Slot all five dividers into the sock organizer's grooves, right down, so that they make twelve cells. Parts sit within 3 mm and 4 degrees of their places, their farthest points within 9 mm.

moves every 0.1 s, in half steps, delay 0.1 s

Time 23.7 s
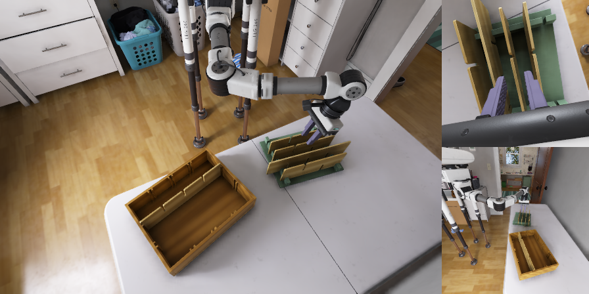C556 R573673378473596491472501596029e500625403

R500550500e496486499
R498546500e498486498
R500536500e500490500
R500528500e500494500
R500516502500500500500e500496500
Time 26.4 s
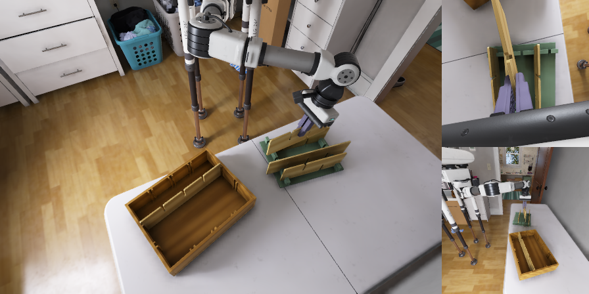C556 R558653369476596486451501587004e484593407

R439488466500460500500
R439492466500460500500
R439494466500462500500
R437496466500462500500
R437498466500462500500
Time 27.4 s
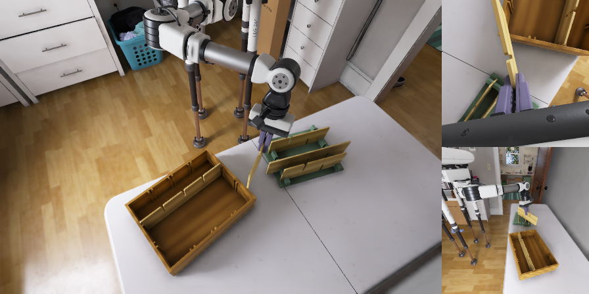C556 R527650352490596474407500536004e455595417

R439500466500460500500
R439500466500460500500
R440500468500462500500
R440500468498462500500
R440500468500460500500
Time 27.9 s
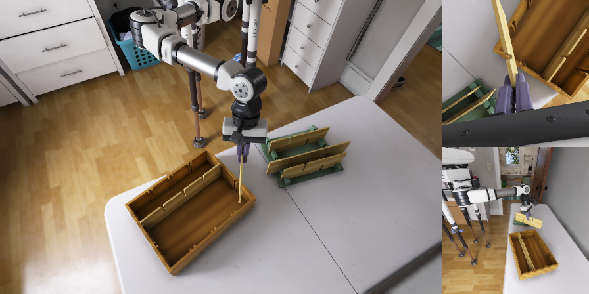C556 R512650343499596472400500503004e445599423

R438502468500460500500
R440502468500462500500
R440504470498462500500
R440506470498460500500
R438508470498460500500
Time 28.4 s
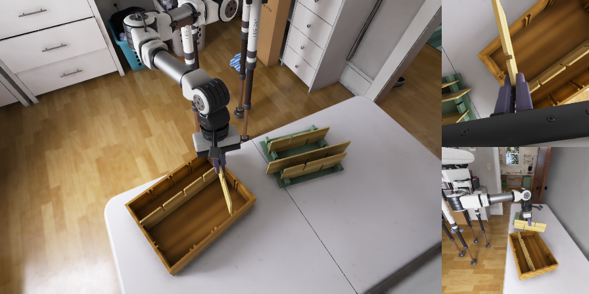C556 R497651335509596473405500468004e440604426

R440512470500460500500
R440516470500462502500
R440526470500466502500
R444536471498472500500
R460538479498484500500
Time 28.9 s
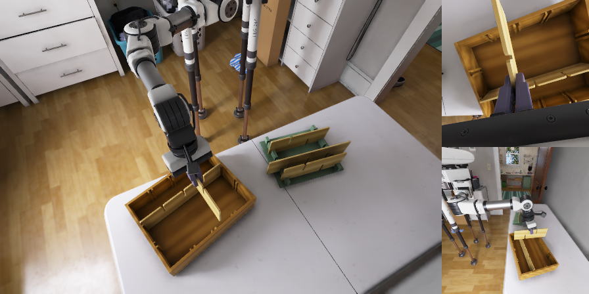C556 R481656327517596478420500440004e440610425

R480532489500494500500
R493516497
hold
hold
hold
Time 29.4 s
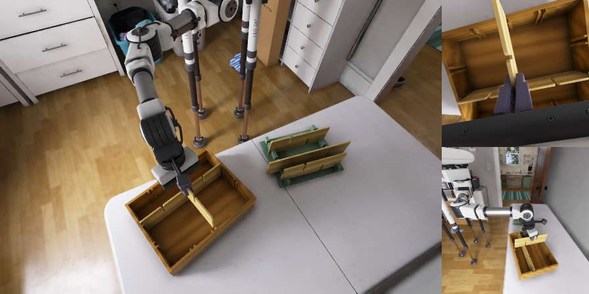C556 R477661324518596479423500436004e441612424

R502506500
R502514500500498500500
R502520500
R500522500
R500524500
R500524500
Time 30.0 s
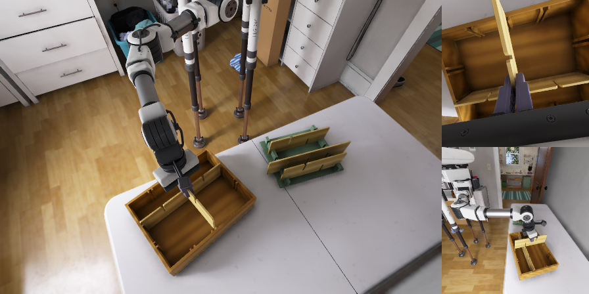C556 R477665324518596479424500435004e441615424

R500524500
R500524500
R500534500
R500540500
R500546500
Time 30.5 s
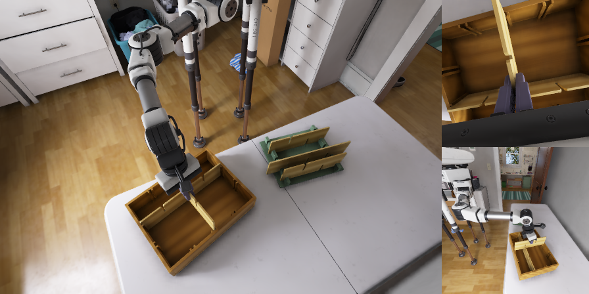C556 R477671324518596479424500435004e441618424

R500552500
R500554500
R500552500
R500544500
R500538500
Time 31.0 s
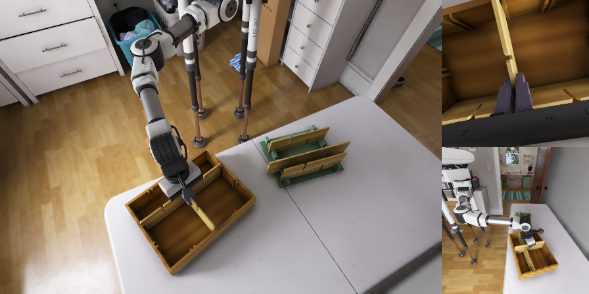C556 R477682324518596478424500435004e441623424

R500530500
R500524500
R500520500
hold
hold
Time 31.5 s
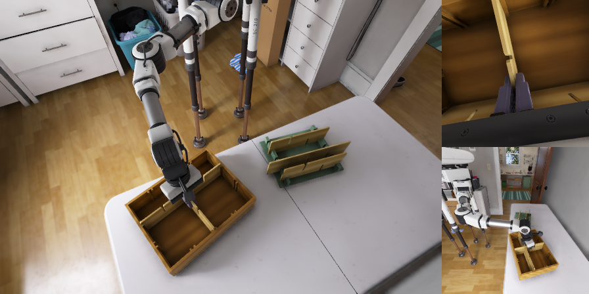C556 R477685324518596478424500435004e441624424

R500510500
R500504500502500500524
R500502500
hold
hold
hold
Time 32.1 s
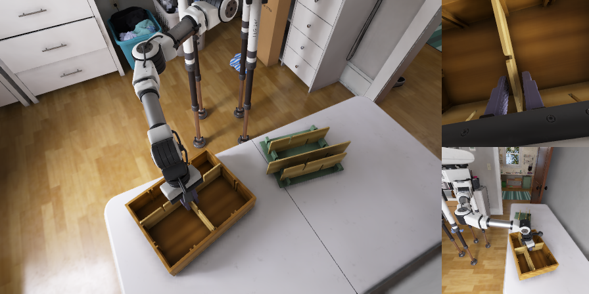C556 R477685324518596479424500435028e441624424

hold
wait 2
R500488500
R500470502
R507442503
R515424504498502500500
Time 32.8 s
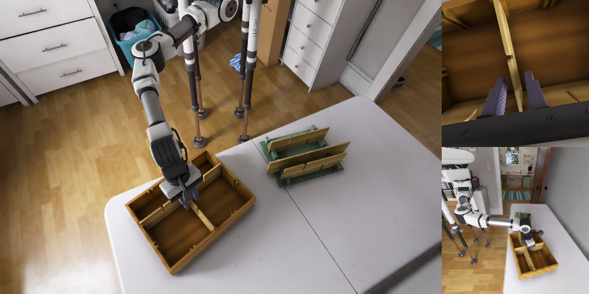C556 R477679325518596479424500435028e441621424

R534418508498512500500
R551424514498524498500e494468503
R562444518497532496500e496474503
R562462518495536497500
R562476518495538497500
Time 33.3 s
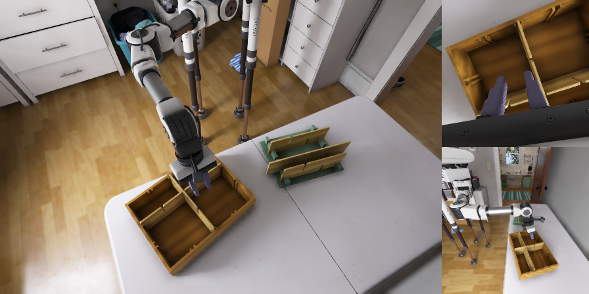C556 R490663328515595473412500452028e440613425

R564480517493540497500
R566484517493540497500
R566488519493538497500
R564492519496538499500
R564496519496540499500
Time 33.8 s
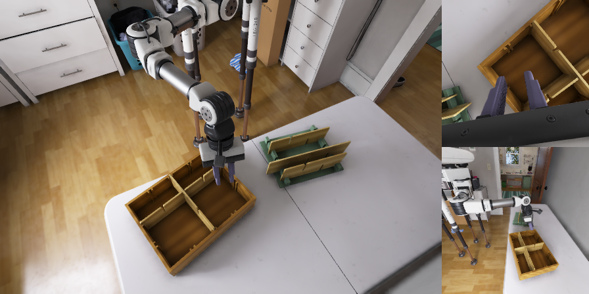C556 R506659333505593464401500484028e443607423

R564498519494540499500
R564498519494538499500
R564500519494538501500
R564500519494540501500
R565500521494540501500
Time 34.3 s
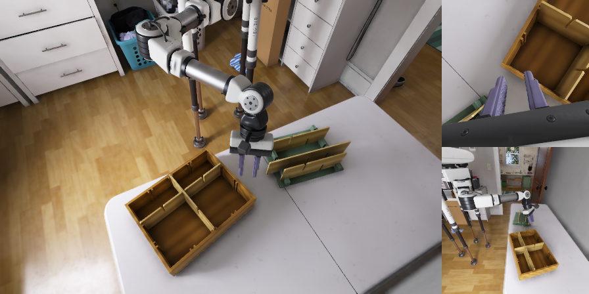C556 R522659338492591459402500519028e453603416

R563500522494538501500
R563500522494538503500
R563500522494540503500
R565498521494540503500
R563498522494538503500
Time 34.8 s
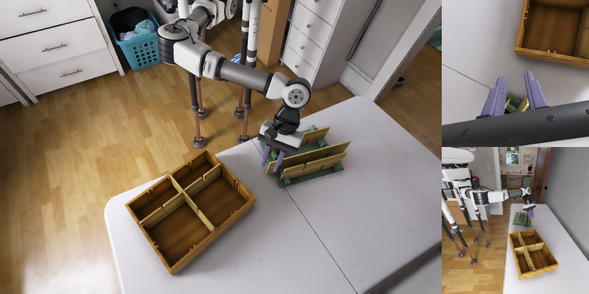C556 R539658344476589460414500551028e471602408

R563500522496538503500
R563502524496538503500
R565504523497538505500
R565504525495538507500e598494491
R563506526495540507500e601480499
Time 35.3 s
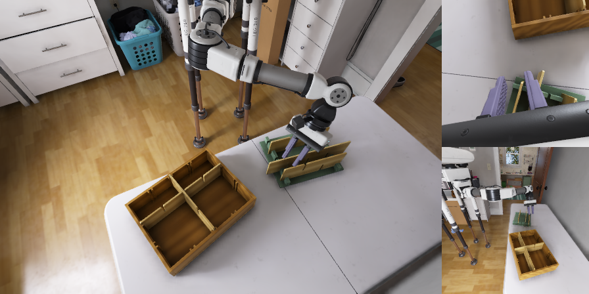C556 R555659350461586467436500577028e494602404

R563506524497540505500e601472507
R563508524497538505500e605478510
R563514526497536507500e606496514
R565524525497532507500e605508518
R563534524499528504500e595518522
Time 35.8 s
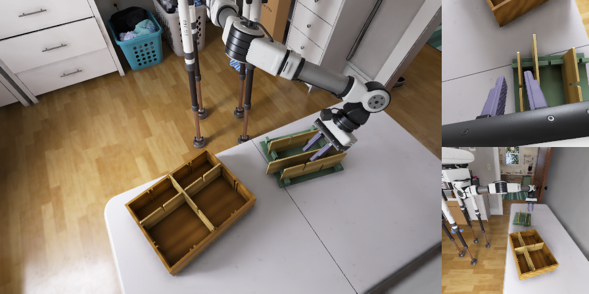C556 R571662357448583480464500593028e520599407

R543534515498518502500e564522515
R522528508
R506518501
hold
hold
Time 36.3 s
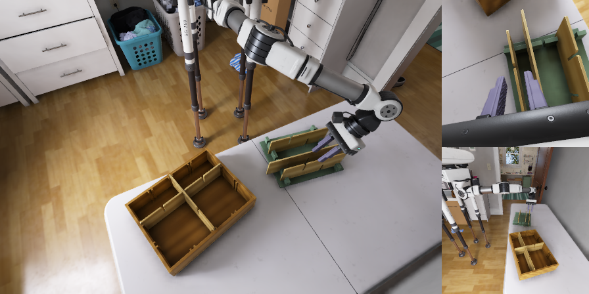C556 R577668359445582483472501596028e530603409

hold
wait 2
R500510500
R500522500
R500538500
R502548500
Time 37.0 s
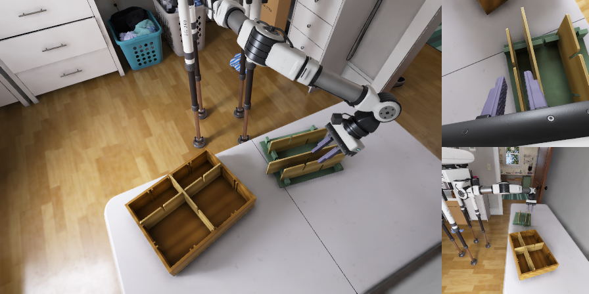C556 R577671359446582483472501596028e530605409

R500552500
R500546500
R500536500500500498500
R502526500
R500514500
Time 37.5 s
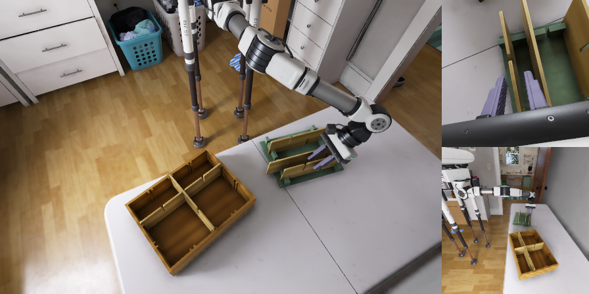C556 R577682359446583483472501596028e531611409

R500506500
hold
R500500500500500500472
hold
hold
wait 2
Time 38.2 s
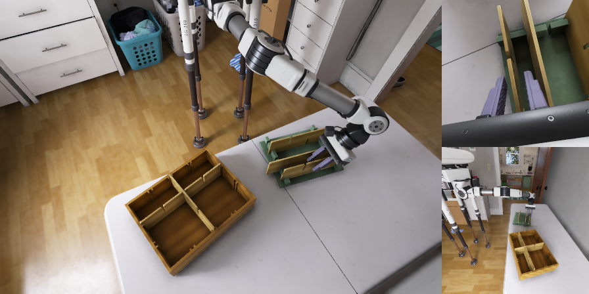C556 R577683359446583483472501596022e531611409

hold
hold
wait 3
R500486500
R500470500
R500448500
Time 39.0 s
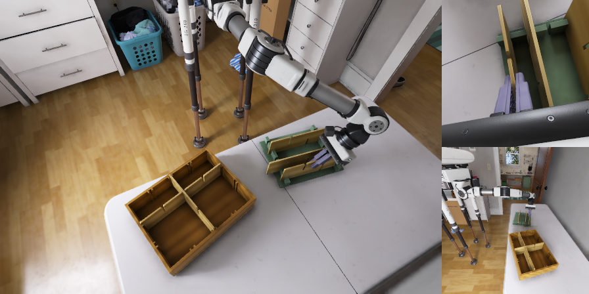C556 R577681359446583483472501596004e531610409

R498430498
R487408496
R475396494500498500500
R458408489500486500500
R444430483502472502500
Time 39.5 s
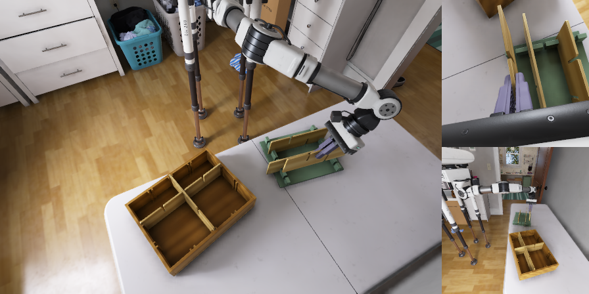C556 R574661358447583482470501596004e523596408

R440456482502464502500
R444470483500462500500
R444480483500460500500
R444482481500460500500
R442486484502460500500e410478507
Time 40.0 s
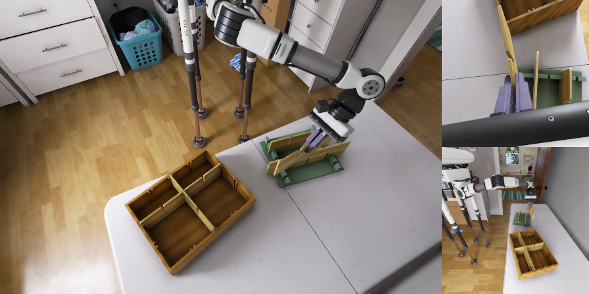C556 R560651353454582466441500581004e502585408

R442490484502460500500e404496506
R442494484500460500500e400512507
R444496483500460498500e400522509
R444496483500460498500e401514517
R444496481500460500500e409504524
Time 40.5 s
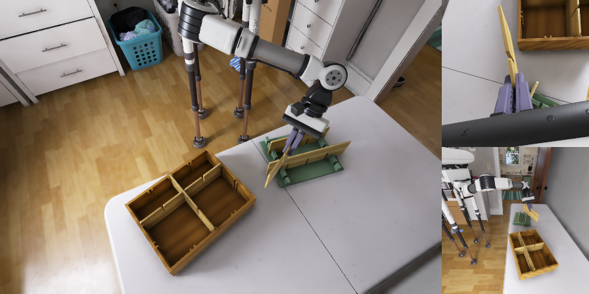C556 R545649349470583453417501555004e477587410

R444498483500460500500
R445500485500458500500
R443500486500458500500
R443500486500460500500
R445500485500460498500
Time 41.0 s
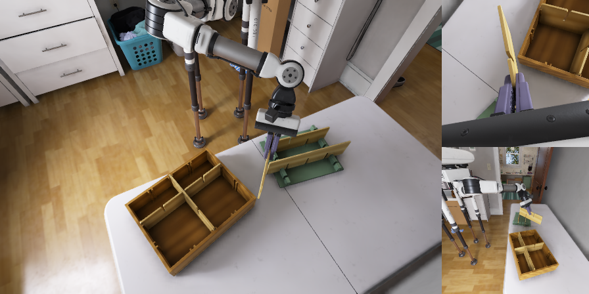C556 R531649345488583445402500522004e455587419

R445502487500460498500
R445502487500460500500
R445502487498460500500
R443502488498460500500
R443504488500458500500
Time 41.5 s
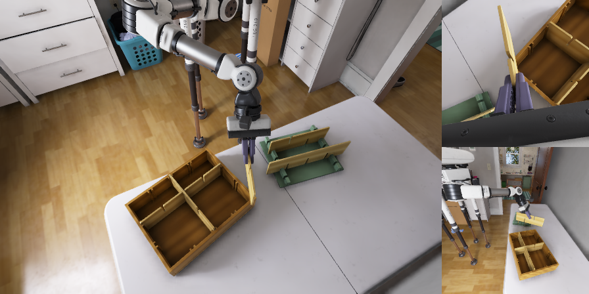C556 R517649341508583444401500486004e438592430

R443506488500458500500
R445510489500458500500
R445512489500460500500
R445516489500460500500
R443526489498462500500
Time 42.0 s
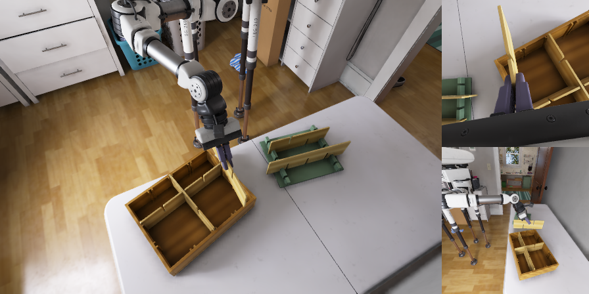C556 R502652338527583451412501452004e428602438

R446536491498466500500
R461538495500478500500
R481532497500490500500
R494518499
hold
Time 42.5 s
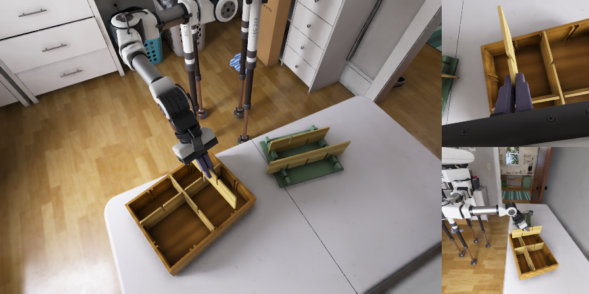C556 R493660336537582457424501435004e426611441

R500500500500500502500
hold
R500502500
R500506500
R500512500
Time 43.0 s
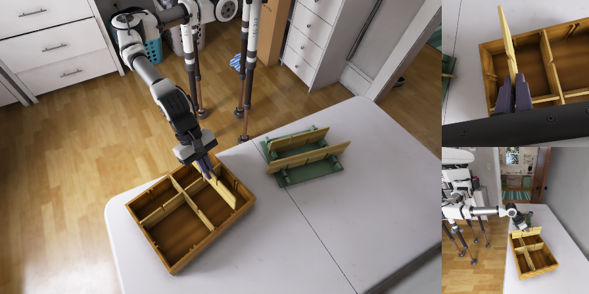C556 R492660336536583457424500435004e426611441

R500518500
R500522500
R500524500
R500524500
R500524500
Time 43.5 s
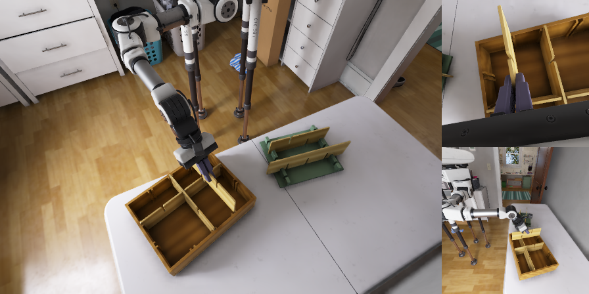C556 R492665336536583457424500435004e426614440

R500526500
R500534500
R500540500
R500546500
R500552500
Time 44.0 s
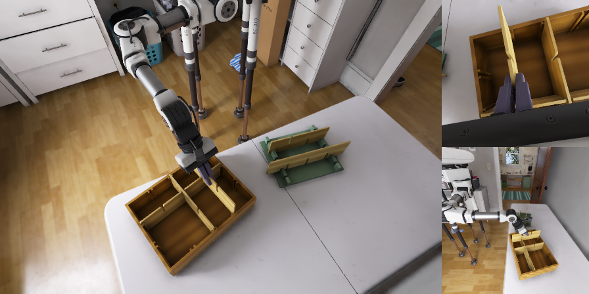C556 R492672336536583457424500435004e426617440

R500552500
R500550500
R500544500
R500536500
R500530500
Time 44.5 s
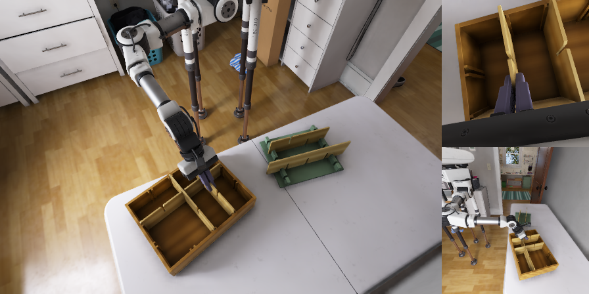C556 R492682336536583457424500435004e426623440

R500524502
R500518500
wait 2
R500510500
R500504500502500500524
R500502500
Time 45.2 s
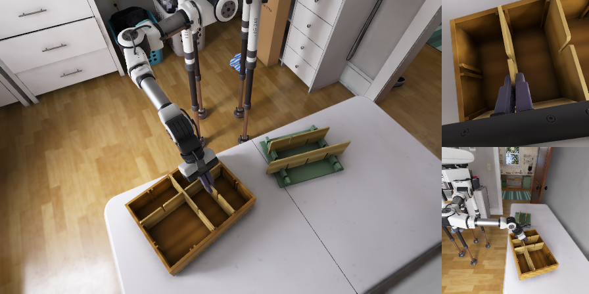C556 R492684336536582457424500435004e426623440

hold
hold
hold
hold
hold
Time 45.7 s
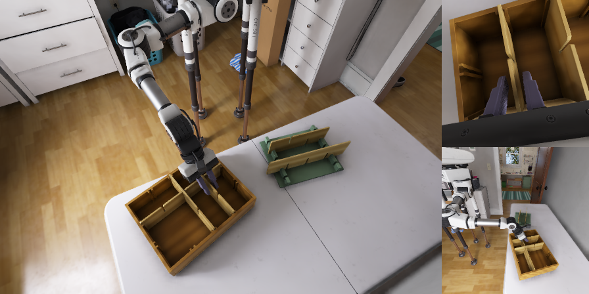C556 R492684336537583457424500435028e427623440

hold
hold
R500486500
R500470502
R507440505
R516420509500502500500
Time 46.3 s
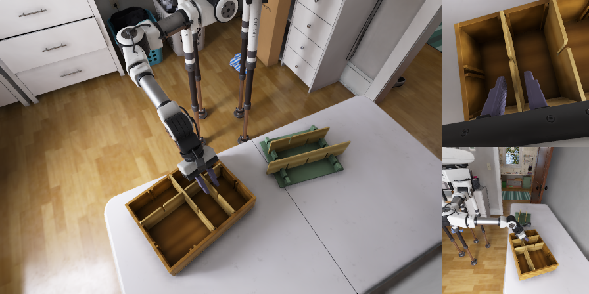C556 R493678336536583457424501436028e426620440

R529416515498514500500
R541432523500528500500
R549450526500536500500
R549464526502540500500
R549474528502540500500
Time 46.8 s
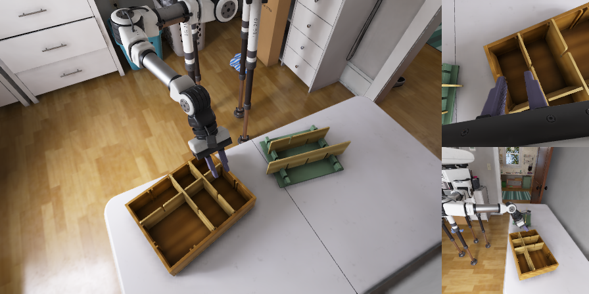C556 R503662342525583450411500455028e427604439

R548480528500542500500
R550486530500542500500
R552490530502542500500
R552492532502540500500
R552494532502540500500
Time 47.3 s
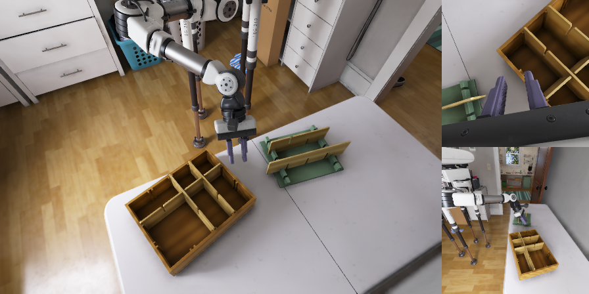C556 R516658350506583445401500489028e436596431

R550496532500542500500
R552498534500542500500
R552500534500542500500
R552502534502540500500
R551502534502540500500
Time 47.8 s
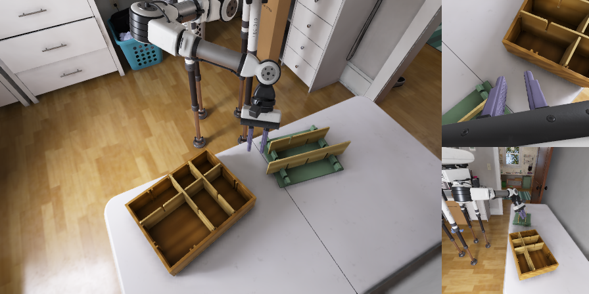C556 R529658358486583446403500525028e452593419

R551502536502542500500
R553500536500542500500
R553502536500540500500
R553502536500540500500
R553502536502540500500
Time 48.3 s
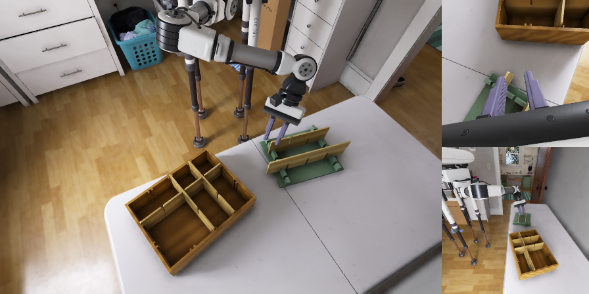C556 R542658368469583454418501558028e472594410

R553504537502540500500e585502477
R553506537500542500500e587486485
R553506537500542500500e590480491
R555506535500540500500e589476497
R553510536500540500500e585490498
